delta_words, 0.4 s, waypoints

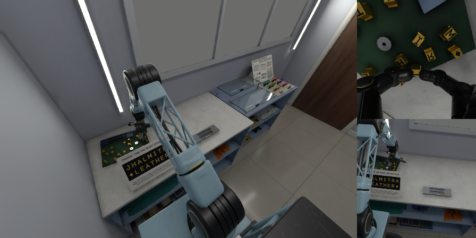R -278 900 741, 0 100 0, 11 0 99, 9, tips 0 -18 158, 30 124 158, 0 15 160, -30 121 160. Base. Camera 1731, 0 69 72, 100 0 0

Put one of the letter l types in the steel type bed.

R up 15 close 9t500503499i500491507m500496498r500499501 B500500500
